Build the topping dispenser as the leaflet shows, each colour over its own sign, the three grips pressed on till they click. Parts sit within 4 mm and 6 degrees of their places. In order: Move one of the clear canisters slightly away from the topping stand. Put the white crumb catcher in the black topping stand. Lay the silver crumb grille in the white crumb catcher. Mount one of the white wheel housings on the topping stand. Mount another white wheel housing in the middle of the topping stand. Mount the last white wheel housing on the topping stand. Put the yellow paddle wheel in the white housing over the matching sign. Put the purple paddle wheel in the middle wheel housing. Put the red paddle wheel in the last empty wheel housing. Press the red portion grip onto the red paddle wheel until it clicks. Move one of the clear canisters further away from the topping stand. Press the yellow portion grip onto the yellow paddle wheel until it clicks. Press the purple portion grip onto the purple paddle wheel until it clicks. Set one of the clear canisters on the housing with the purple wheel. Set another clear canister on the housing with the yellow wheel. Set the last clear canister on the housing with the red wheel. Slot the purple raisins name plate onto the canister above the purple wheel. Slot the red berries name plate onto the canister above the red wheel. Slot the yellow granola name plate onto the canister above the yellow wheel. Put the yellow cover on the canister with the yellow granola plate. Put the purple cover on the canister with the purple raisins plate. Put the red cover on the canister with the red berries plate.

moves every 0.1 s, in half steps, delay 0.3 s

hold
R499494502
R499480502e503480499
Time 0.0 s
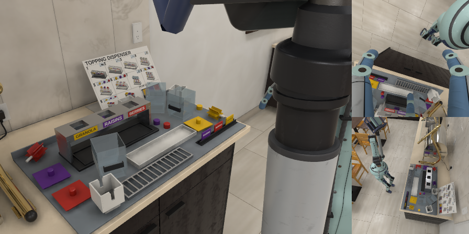C529 R582589421500600500421500438142t500418647i571541647m429541647e558515339

R499472502e503468499
R498478504e503468499
R499498502e502486501
hold
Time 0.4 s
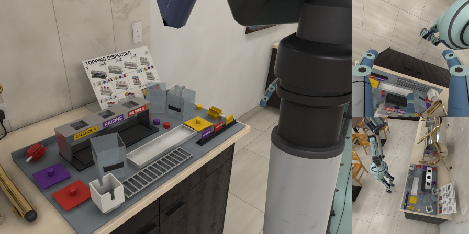C529 R583585421500600501421500438142t500418647i571541647m429541647e559514339

R504500493
hold
hold
R473506486t500502500i499500500m501500500
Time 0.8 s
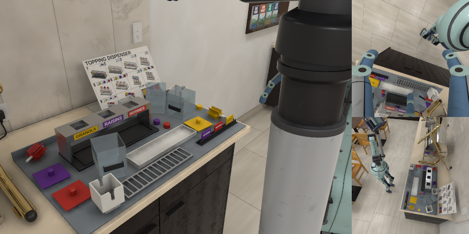C529 R582585421500600500421500438142t500418647i571541647m429541647e559510339

R446514466500502500500t500507502i490495503m510495503
R444514460t500503500i497499500m503499500
R471506478500502500500t500509503i489493504m511493504
R493502496t500498499i503501499m497501499
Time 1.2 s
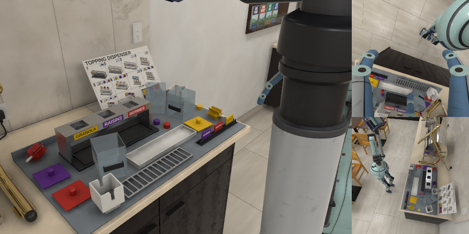C529 R579585419500600500421500438142t500419647i570541647m430541647e559510337

Rt500505501i493495502m507495502
Rt500496498i505503498m495503498
Ri504503498m496503498
hold
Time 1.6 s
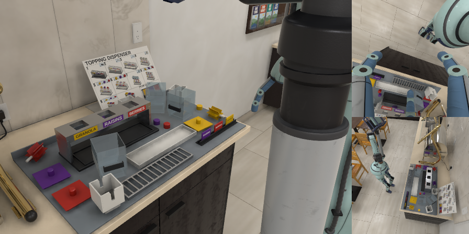C529 R573587415500600500421500439132t500425648i564537649m436537649e558510331

hold
hold
hold
hold
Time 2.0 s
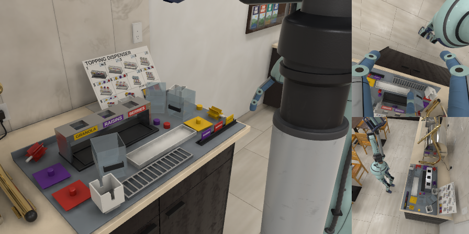C529 R573587415500600500421500439139t500422647i567539647m433539647e558510331

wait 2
B501498500
B503495501
B505492501
B507489502
B508486502
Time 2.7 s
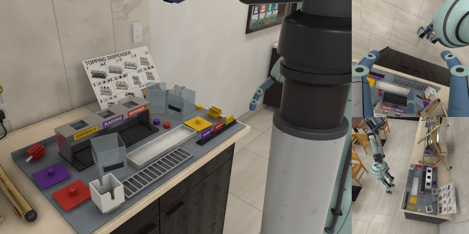C529 R573587415500600500421500439141t500422647i567539647m433539647e558510331

B509484503
B511482503
B513480503
B514477503
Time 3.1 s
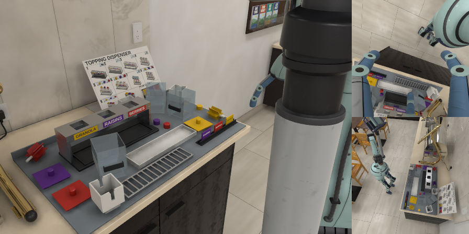C529 R575587421500600500421500439141t500422647i567539647m433539647e560510336

B515475504
B516473504
B517471505
B518469505
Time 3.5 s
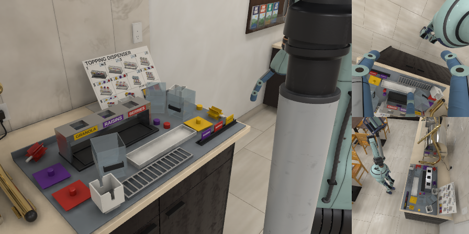C529 R578587431500600500421500438141t500422647i567539647m433539647e564510345

B520467505
B521466505
B521465505
B522464506
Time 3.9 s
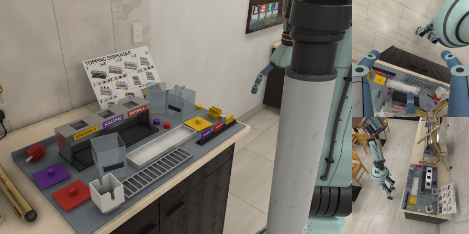C529 R582587445500600500422500437141t500422647i567539647m433539647e569510359

B523463506
B523462506
B524461506
B524460506
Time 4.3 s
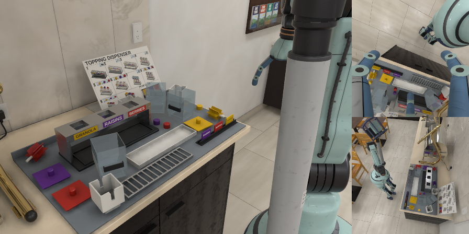C529 R587587465500600500424500435141t500422647i567539647m433539647e576510380

B524460506
B524461506
B524461506
B524461506
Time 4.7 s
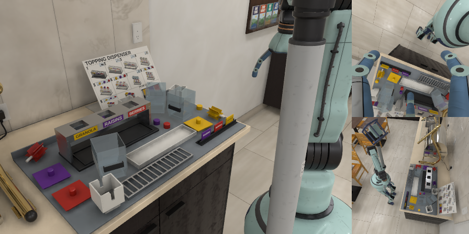C529 R591587482500600500425500434141t500422647i567539647m433539647e581510395

B524460506
B523461506
B523462506
B522464506
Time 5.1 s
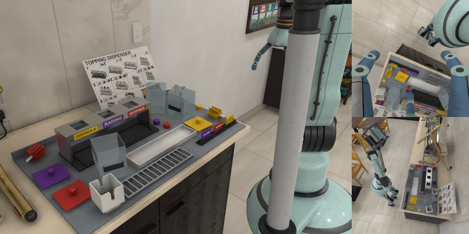C529 R595587501500600500426500433141t500422647i567539647m433539647e587510414

B521465506
B521466506
B520468505
B519469505
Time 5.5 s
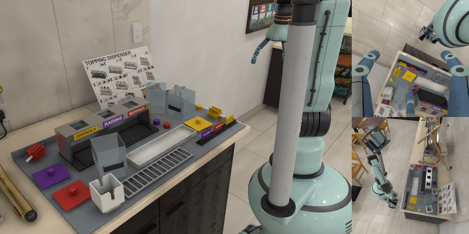C529 R599587520500600500427500431141t500422647i567539647m433539647e592510433

B517470504
B516472504
B515475504
B514477504
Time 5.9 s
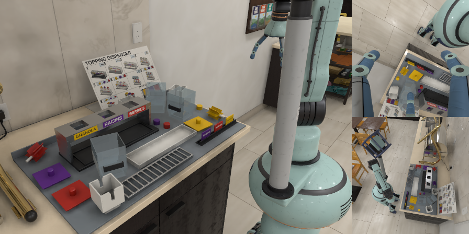C529 R602587536500600500428500430141t500422647i567539647m433539647e596510449

B513479503
B512481503
B510484503
B508487502
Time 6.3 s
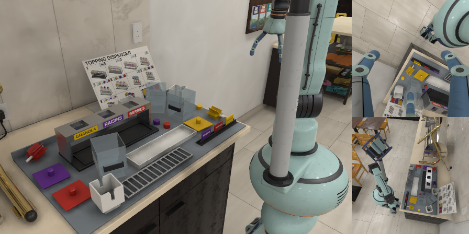C529 R604587548500600500429500430141t500422647i567539647m433539647e600510461

B506489501
B505491501
B504494501
hold
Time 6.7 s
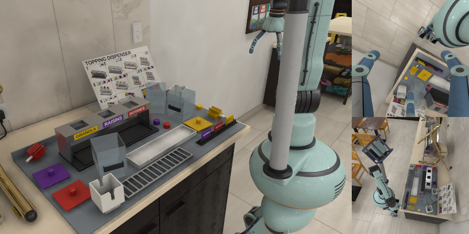C529 R605587556500600500430500429141t500422647i567539647m433539647e602510470

hold
hold
hold
hold
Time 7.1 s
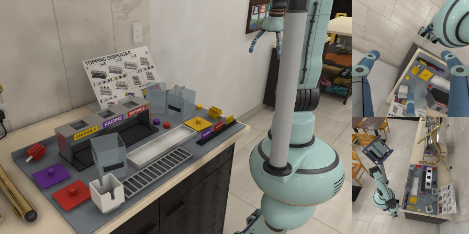C529 R605587559500600500430500429141t500422647i567539647m433539647e602510473

hold
hold
hold
hold
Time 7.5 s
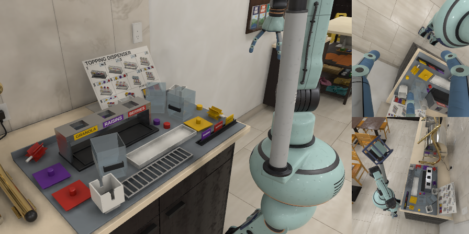C529 R606587558500600500430500429141t500422647i567539647m433539647e602510473

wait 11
R475508514500496500500
R446518526500494500500
R418526515500490500500
R400528489500486500500
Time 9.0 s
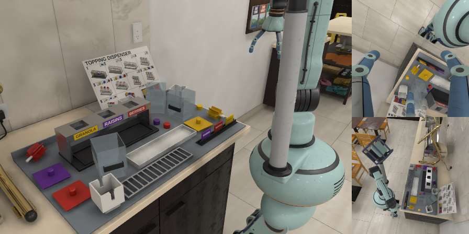C529 R605587558500600500430500429141t500422647i567539647m433539647e602510473

R390528464500484500500
R388526452501482503500
R388526443501480503500
R390524437499478502500
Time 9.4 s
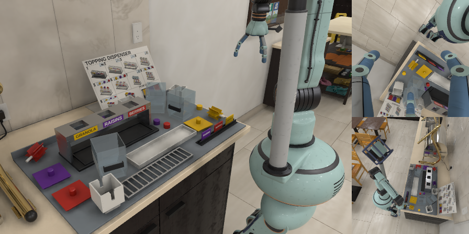C529 R586592559501600500436501423141t500422647i567539647m433539647e604510477

R395524433499478502500
R396524431498476504500
R397522429498474504500
R396522427499474502500
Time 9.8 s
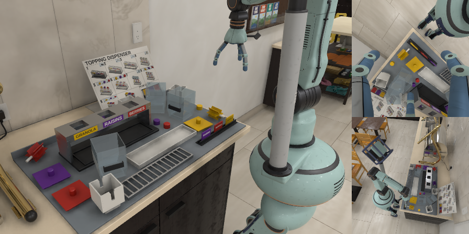C529 R562598547501600501449501414141t500422647i567539647m433539647e606510477

R397522425499474502500
R399524424498474504500
R399524424498472504500
R400524422499472502500
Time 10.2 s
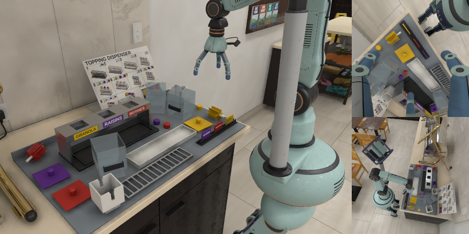C529 R540603532501600501466501406141t500422647i567539647m433539647e605510482

R400522422499472502500
R400522422497472501500
R403524421497472501500
R402524419499472502500
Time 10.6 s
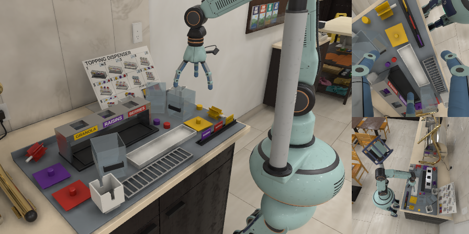C529 R518608516501600501486501401141t500422647i567539647m432539647e595512487

R402524419499472502500
R404524420497474501500
R404526420496476503500
R405526422498476504500
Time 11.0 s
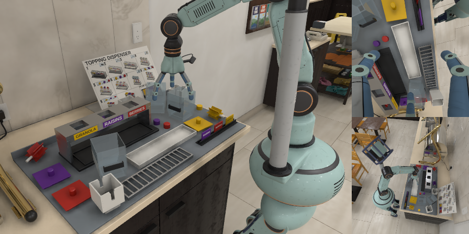C529 R497612499501600501506501400141t500422647i567539647m432539647e578516488

R406528421499476502500
R405530418499478502500
R405530418499480502500
R408532421499482502500
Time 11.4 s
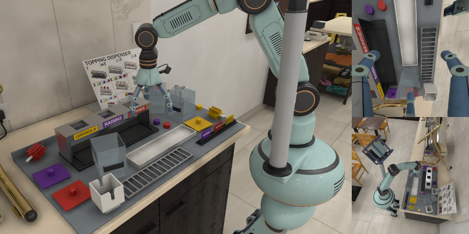C529 R476618481501600500525500403141t500422647i567539647m432539647e559524483

R413534424499484502500
R419536430499486502500
R438538446499488502500
R457536465499492502500
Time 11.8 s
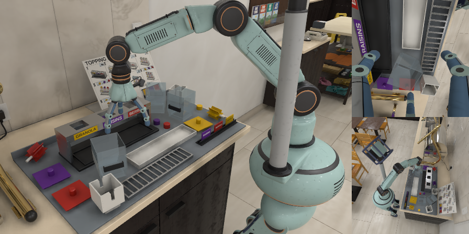C529 R456624464501600500538500408141t500422647i567539647m432539647e541539475

R479522485
hold
hold
hold
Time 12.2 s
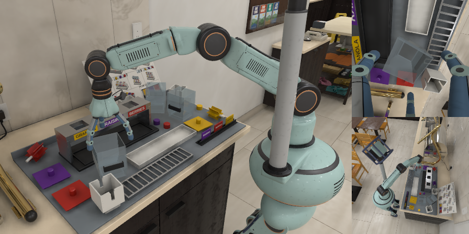C529 R444632453501600500545500411141t500422647i567539647m432539647e529555468

hold
R499518502t500506500i497498500m503498500
R501534503
R501540503
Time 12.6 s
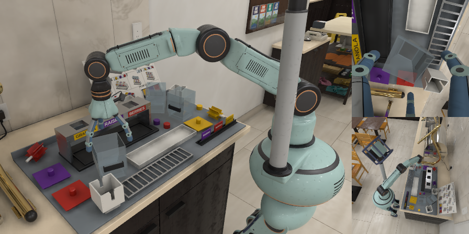C529 R444632453500600500545500411141t500422647i567539647m432539647e528556468

R499538502t500502499i497498499m503498499
R500524500t500502500
Ri497498499m503498499
Rt500503500i496497500m504497500
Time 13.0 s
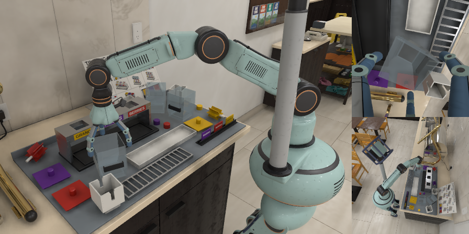C529 R444639454500600500545500411132t500428647i564537647m436537647e528558468

Ri495497500m505497500
Rt500503500i495497500m505497500
Rt500503500i495497500m505497500
Rt500503500i500500501m505497500
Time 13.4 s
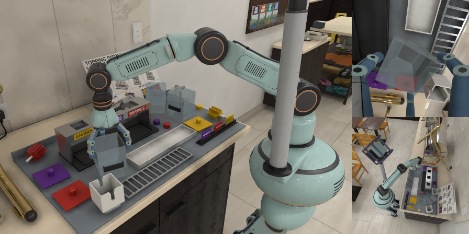C529 R444641453500600500545500411123t500431647i560535646m440535646e527559468

Rt500503500i501500500m501500500
Rt500499500i498499500m502500500
Rt500505501i488494501m510495501
Rt500513502i480489501m519489501
Rt500518501i474486500m526485500
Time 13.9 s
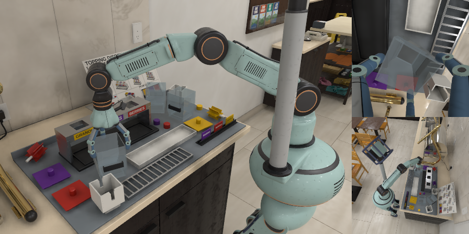C529 R444641453500600500545500411116t500434646i558533647m444532646e527558468

Rm525486499
Rm525487499
R500498500500498500500
R499486497500494500500
R499472493500486500500m525488499
R498474481500472500500
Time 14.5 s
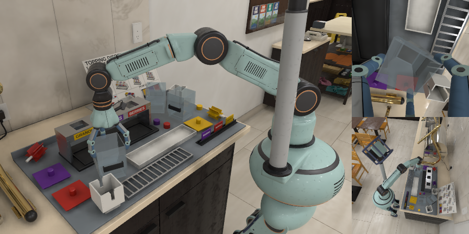C529 R444641453500600500545500411111t500436647i556531647m445530647e527558468

R498484474500458500500
R498500474502460501500
R497510479502470501500
R499508488500484500500
